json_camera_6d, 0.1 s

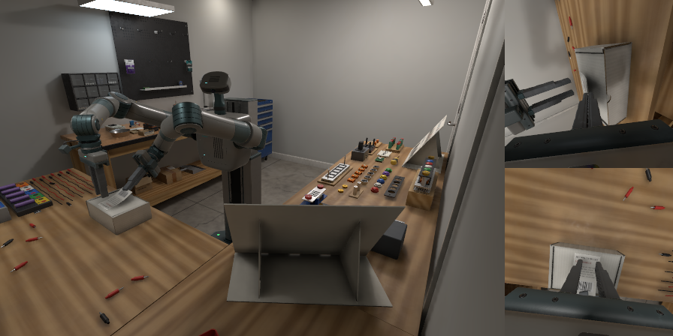R -571 93 994, 1 93 36, -80 -21 56, 32. L -513 85 1073, -33 72 -61, 29 69 66, 0. Base. Camera 569, -1 -93 -36
{"right": {"position": [-0.571, 0.093, 0.994], "rotation": [-0.603, 0.293, -0.742, -0.797, -0.214, 0.564], "gripper": 0.032}, "left": {"position": [-0.513, 0.085, 1.073], "rotation": [-0.897, -0.042, 0.440, 0.293, 0.689, 0.663], "gripper": 0.000}, "base": [0.000, 0.000, 0.000]}

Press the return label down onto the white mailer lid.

{"right": {"position": [-0.562, 0.128, 1.007], "rotation": [-0.596, 0.293, -0.747, -0.803, -0.203, 0.561], "gripper": 0.032}, "left": {"position": [-0.511, 0.093, 1.079], "rotation": [-0.897, -0.040, 0.441, 0.295, 0.688, 0.663], "gripper": 0.000}, "base": [0.000, 0.000, 0.000]}
